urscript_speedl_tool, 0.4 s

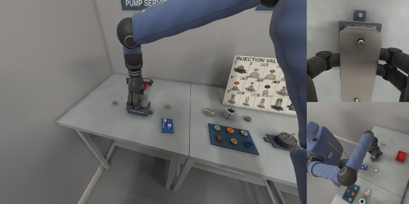R -85 415 478, 0 100 0, -25 0 -97, 37, tips 0 -30 158, 15 30 160, -15 30 160. Base. Head 3 40. Camera 478, 0 65 76, 100 0 0

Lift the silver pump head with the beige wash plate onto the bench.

speedl(in_tool([0.000, 0.000, -0.150, 0.00, 0.00, 0.00]), a=5)
rq_move(218)
set_thumb([0.000, 0.000, 0.000])
set_index([0.000, 0.000, 0.000])
set_middle([0.000, 0.000, 0.000])
set_base([0.000, 0.000, 0.000])
set_head([0.00, 0.00])
